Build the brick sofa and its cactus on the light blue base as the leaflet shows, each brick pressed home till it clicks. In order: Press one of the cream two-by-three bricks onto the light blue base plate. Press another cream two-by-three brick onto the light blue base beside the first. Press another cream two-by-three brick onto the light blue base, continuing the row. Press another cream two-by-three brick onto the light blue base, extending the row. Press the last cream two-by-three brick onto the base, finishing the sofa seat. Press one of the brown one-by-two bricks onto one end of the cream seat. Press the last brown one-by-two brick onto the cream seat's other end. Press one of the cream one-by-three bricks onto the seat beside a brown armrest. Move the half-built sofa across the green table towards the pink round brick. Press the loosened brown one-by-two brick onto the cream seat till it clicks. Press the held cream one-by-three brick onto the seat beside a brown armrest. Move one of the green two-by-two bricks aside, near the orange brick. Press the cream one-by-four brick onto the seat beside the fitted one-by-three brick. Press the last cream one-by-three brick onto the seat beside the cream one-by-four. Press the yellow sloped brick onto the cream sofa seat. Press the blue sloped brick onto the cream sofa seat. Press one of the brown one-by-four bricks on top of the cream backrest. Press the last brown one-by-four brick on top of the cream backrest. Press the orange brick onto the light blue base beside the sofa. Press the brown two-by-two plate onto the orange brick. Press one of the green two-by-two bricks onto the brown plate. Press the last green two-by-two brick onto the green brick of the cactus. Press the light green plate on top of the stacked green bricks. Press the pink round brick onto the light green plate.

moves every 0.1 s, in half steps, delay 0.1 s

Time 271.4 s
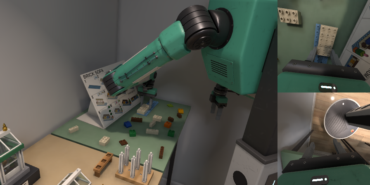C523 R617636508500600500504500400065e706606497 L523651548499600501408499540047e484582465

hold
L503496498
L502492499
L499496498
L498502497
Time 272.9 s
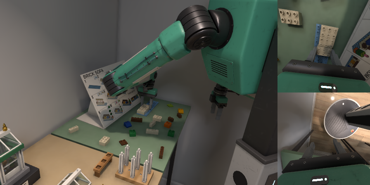C523 R617636508500600500504500400065e706606497 L523651548499600501408499540047e484582464

L497496500
L497504500
hold
L499500498
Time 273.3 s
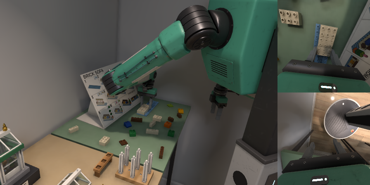C523 R617636508500600500504500400065e706606497 L523651548500600500408500540047e483581465

L502500496
L505502497
L505500497
L505500497
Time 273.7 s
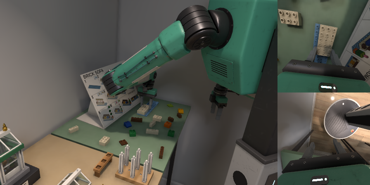C523 R617636508500600500504500400065e706606497 L523651547500600500408499540047e483581465

hold
hold
L502510496
L501520494
L501524494
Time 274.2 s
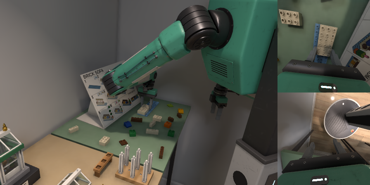C523 R617636508500600500504500400065e706606497 L524651547500600501408499540047e483581464

L501522494
L501510494
L500500497498500501510
L500496497498500501507
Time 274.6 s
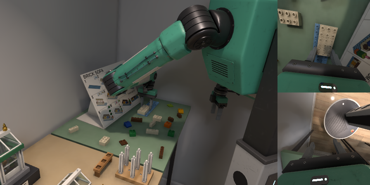C523 R617637508500600500504500400065e706606497 L523652547499600501408499540047e484582464

hold
hold
hold
hold
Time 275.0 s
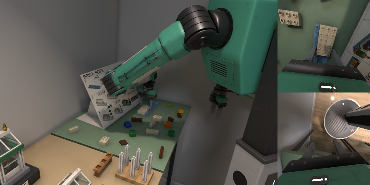C523 R617636508500600500504500400065e706606497 L523651547499600500408499540054e484582465

hold
R480500502500490500500 L500476497
R455498505500480500500 L498454490500504500512
R421498509500466500500 L476454458500520500500
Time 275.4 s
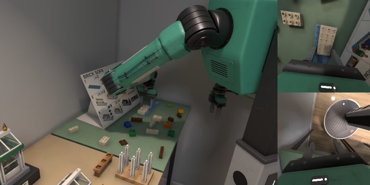C523 R614636508500600500509500400065e704607498 L524648547499600500408499540054e483581464

R393500514500454500500 L455470422500538500500
R374500515500446500500 L442486392500550500500
R367500515498442501500 L435494379500556500500
R368500517498442501500 L432498374499558498500
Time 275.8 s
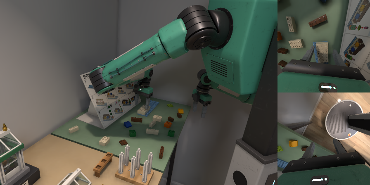C523 R591637511501600500542500409065e683609509 L514643530499600501424498564066e472575452

R371500517500444503500e376482550 L434498378499558498500
R369502518500442503500e376474545 L436500376498558501500
R371506517500442503500 L436500376498558501500
R378516517500446503500 L435498379499558498500
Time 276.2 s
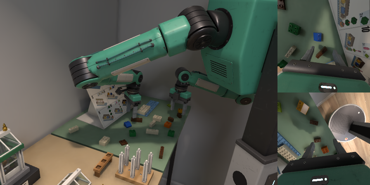C523 R563638515501600500576499435065e656606520 L500643504499600501457499590066e461561428

R388524514500452503500 L435498379499558498500
R413526512500462503500 L436498376500558500500
R446520506500476503500 L438498380500556500500
R475512506500488503500 L437498381500556500500
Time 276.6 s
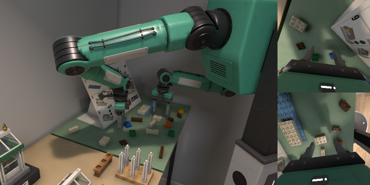C523 R541642518501600500592499462065e635598525 L485643478500600501498499600066e456541407

L443500391500552500500
L455504414500542500500
R503500498500500500500 L469506441498528501500
R502500499 L484504470498514501500
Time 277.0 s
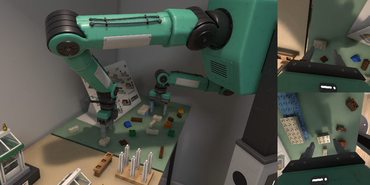C523 R539643518500600500594500465065e632596526 L474644458500600500532499595066e456524395

L496502488
hold
L503498500500500500500
L503496500
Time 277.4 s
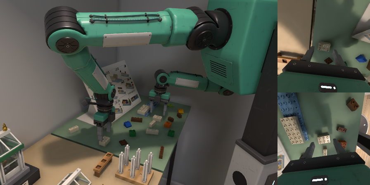C523 R539644518500600500594500465065e632596525 L473644455500600500536500593066e457521394

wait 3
L504498499
hold
L504498499
hold
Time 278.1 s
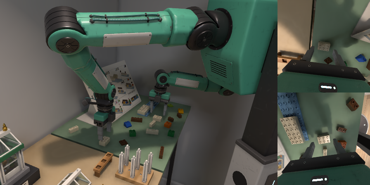C523 R539644518500600500594500465065e632596525 L473644455500600500536500593066e457522394

hold
R503512498501500502500
R503524498
R504532499
R503532500
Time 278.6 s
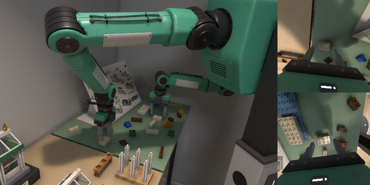C523 R539646518500600500594500465065e632597525 L473644456500600500536500593066e457522394

R502526499
R502516499
R502506499
hold
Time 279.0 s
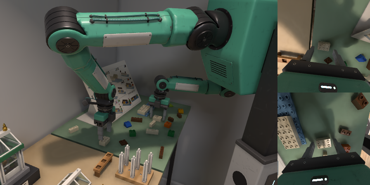C523 R539652518500600500594500465065e633598524 L473644456500600500536500593066e457522394

hold
R502498499501500502471
hold
hold
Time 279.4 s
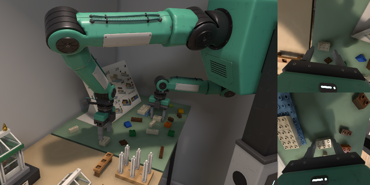C523 R539652518499600501594501465048e633598524 L473644456500600500536500593066e457522394

hold
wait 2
R503478500
R501458504
R489448530
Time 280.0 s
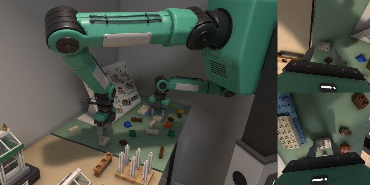C523 R539651518499600501594501465046e633598524 L473644456500600500536500593066e457522394

R479450561500502500500
R471464591499504498500
R465484607499506498500
R463496611500506500500
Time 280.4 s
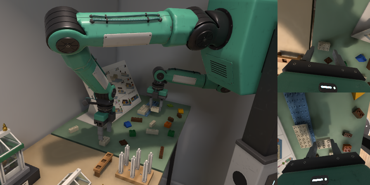C523 R535642530500600501593500464046e628592530 L473644455500600500536500593066e457522394

R466500604501504502500
R474502579501504502500
R485504552
R493504525
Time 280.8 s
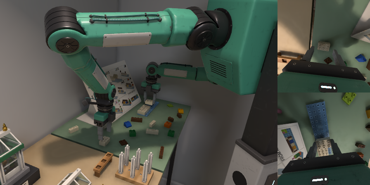C523 R527642551501600500592499460046e619583534 L473644456500600500536500593066e457522394

R500500507
hold
hold
R503512500501500502500
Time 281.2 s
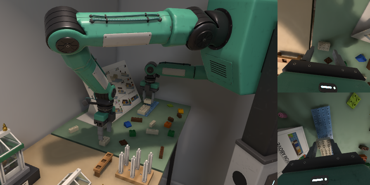C523 R526643554500600500592500460046e618581535 L473644455500600500536500593066e457521394

R505524504
R504528499
R502524496
R501518494
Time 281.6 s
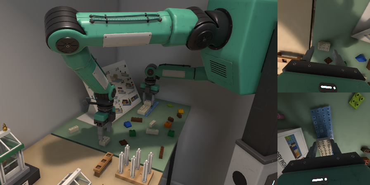C523 R526647555500600501592500460046e618582534 L473644456500600500536500593066e457522394

R500512497
R503504498
R505500497
R502500499
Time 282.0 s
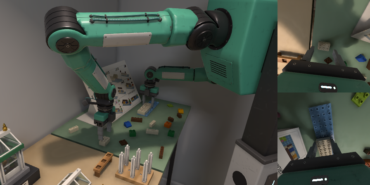C523 R526650554500600501592501460046e617583533 L473644455500600500536500593066e457521394

R498500501
R497500502
hold
hold
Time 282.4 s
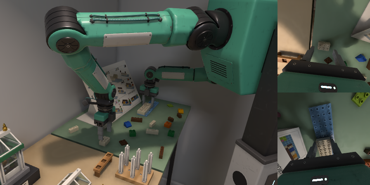C523 R526650554500600501592501460046e616582532 L473644455500600500536500593066e457522394

hold
R503512498
R503520498
R505524497
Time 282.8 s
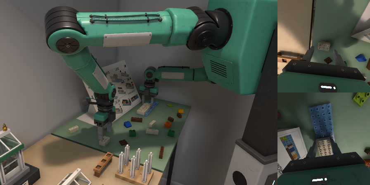C523 R525650554499600501592501460046e616582532 L473644455500600500536500593066e457522394

R505522497
R503512498
R502500499500500500510
R502498499500500500507
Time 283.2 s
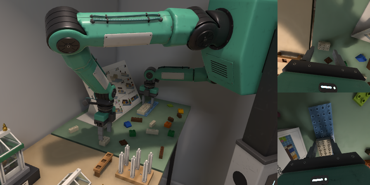C523 R525651554499600501592501460046e616582532 L473644455500600500536500593066e457522394

hold
hold
hold
hold
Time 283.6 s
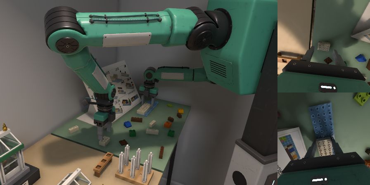C523 R525651554500600501592501460053e616582532 L473644455500600500536500593066e457522394

hold
R502474499 L500512500
R507450495500504500480 L499524498
R530428484500522500500 L502532499
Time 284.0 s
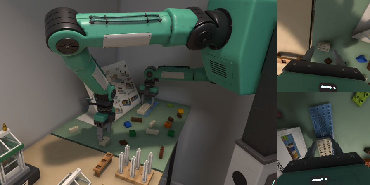C523 R525648554499600501592501460053e616582532 L473646456500600500536500593066e457522394

R562424469500544500500 L503532498
R593448452500570500500 L503524498
R617478440497588500500 L503516498498500501471
R628496432497596500500
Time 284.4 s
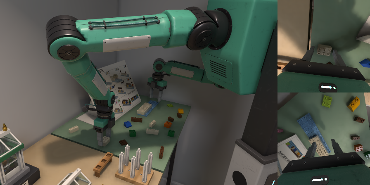C523 R539635547499600501570502428046e629589534 L473652455500600500536500593064e456527396

R628500432499592498500
R627502434499576498500
R628502432498560497500e601552425
R630502434498536497500e606538431
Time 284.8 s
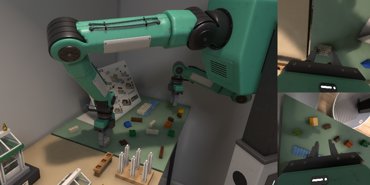C523 R566635534498600501517501401033e653605521 L473653455500600499536501593047e456528396

R630502434500518497500
R631502433
R628500432
R625502435
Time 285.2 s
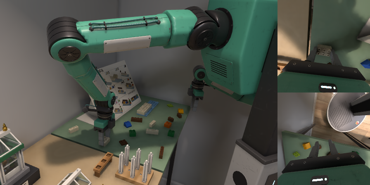C523 R592635520499600501504501400033e677610509 L473653455500600499536501593047e456528396

R617504438
R592508450
R566510466
R535506483
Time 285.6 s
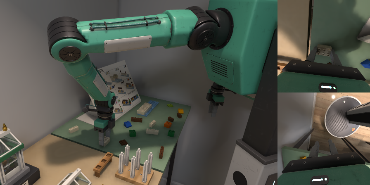C523 R614636509499600501504501400033e702607500 L473653455500600499536501593047e456528396

hold
R502500499
hold
hold
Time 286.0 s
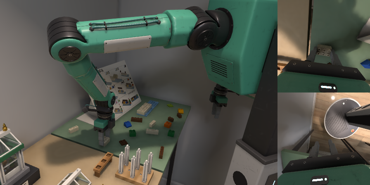C523 R616636508500600501504501400033e706605499 L473653455500600499536501593047e456528396

L502498499
hold
R502502499
hold
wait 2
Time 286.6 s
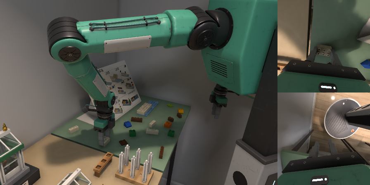C523 R616637508500600501504501400033e706605499 L473653455500600499536501593047e456528396

L503476500
L507452507500496500500
L525444539500484500500
L547452577500468500500
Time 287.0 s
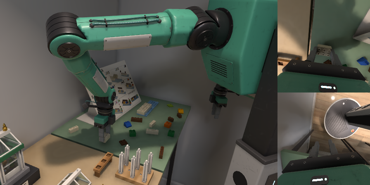C523 R616637508500600501504501400033e706605499 L473647457500600499533501594047e456525395

L560470607500458500500
L565488618500452500500e495584569
L569496623500450500500
L567496621501450502500
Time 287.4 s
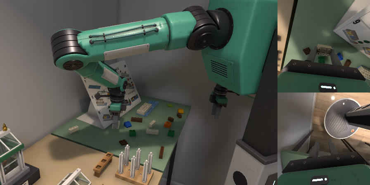C523 R616637508500600500504501400033e706605499 L485642479501600499502501600047e455536404

R503498498 L570498622501448502500
L570498625501448502500
L569498623500450500500
L570498625500450500500
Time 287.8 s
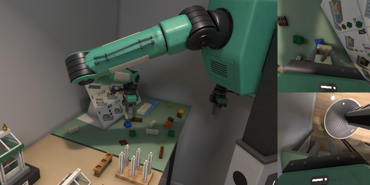C523 R616637508500600501504501400033e706605499 L499642506500600500465500594047e459556424

L569498620500450500500
L570496622501450502500
L569496623501450502500e562548617
L569498623501448502500
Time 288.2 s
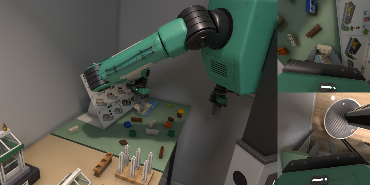C523 R616637508500600501504501400033e706605499 L514642532500600499434501575047e469571448

L566500620501450502500
L562502610503454500500
L549504588503464500500
L533504558503474500500
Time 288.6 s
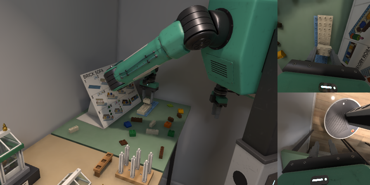C523 R617637508500600500504500400033e706606499 L527643556500600499412500548047e484579471

L515504529
hold
L499498498500500500500
hold
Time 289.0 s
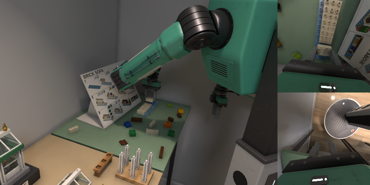C523 R617637508500600500504501400033e706606498 L530644562500600500409500541047e491580478

L500498497
hold
hold
L498500497
hold
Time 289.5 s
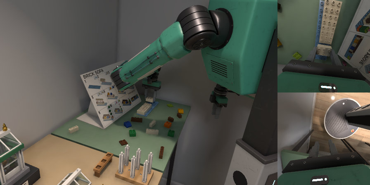C523 R617637508500600500504500400033e706606498 L530643562500600500409500540047e491580478

hold
hold
L500510500
L501522502500498500500
L502528499
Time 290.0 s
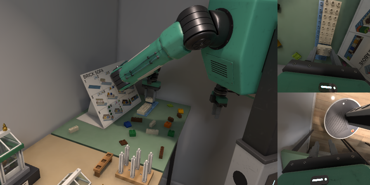C523 R617637508500600500504500400033e706606498 L529644562500600500409500540047e491580478

L500524497
L498518494
L498512497
L496506498
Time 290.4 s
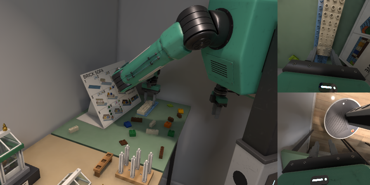C523 R617637508500600500504500400033e706606498 L529650562500600500408500540047e493582477

L497500500
L500500497
L507500495
hold
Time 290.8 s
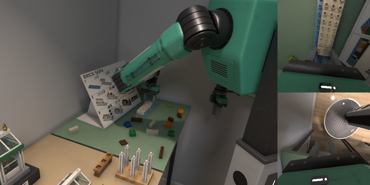C523 R617637508500600500504500400033e706606498 L529651562500600500408500540047e493582477

hold
hold
L500510497
L499520496
L499524496
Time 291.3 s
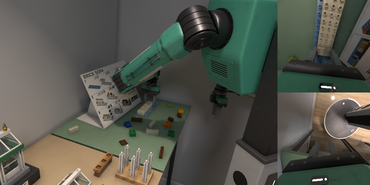C523 R617637508500600501504501400033e706606498 L530651561500600500408500540047e493582477

hold
L499510496
L499498496500500500510
L500496497500500500507
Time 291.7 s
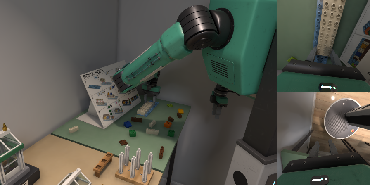C523 R617637508500600501504501400033e706606499 L530652561500600500408500540047e493583477

hold
R502498496500500500500
L500496497
hold
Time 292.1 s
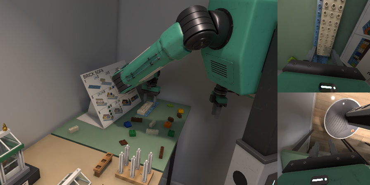C523 R617637508500600500504500400033e706606498 L530652561500600500408500540054e493583477

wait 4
L502498499
hold
hold
hold
R482500510500496500516 L500476497
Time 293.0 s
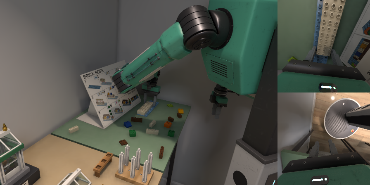C523 R617637508500600500504500400033e706606498 L530651561500600500408500540054e493583477

R462500522500492500500 L496456491500498500512
R429500538500486500500 L475454464500490500500e461484471
R405502549500480500500 L450470432500480500500e445488438
R389500558500478500500 L432484406500472500500e437492410
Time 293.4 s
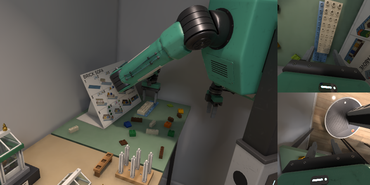C523 R609637513500600500510500400049e698608503 L528645558500600500407500537066e489581474

R386502560500476500500 L424494394499466498500e438492394
R390512559500478500500 L422498388499466498500e441486387
R401522554501480502500 L423500390500466500500e447476388
R424526541500484503500 L422500388500466500500
